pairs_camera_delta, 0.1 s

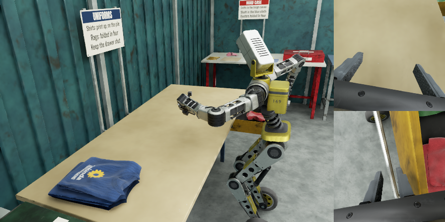R 927 20 2208, -15 95 28, -91 -24 33, 27. L 163 19 1764, 32 41 86, 82 34 -47, 100. Base. Camera 1620, -5 -93 -37

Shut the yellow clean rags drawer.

R: position x=+0 y=+3 z=+0 rotation rx=+0.0 ry=+0.2 rz=-0.1 | base forward=+0 left=+0 turn_left=+0.0
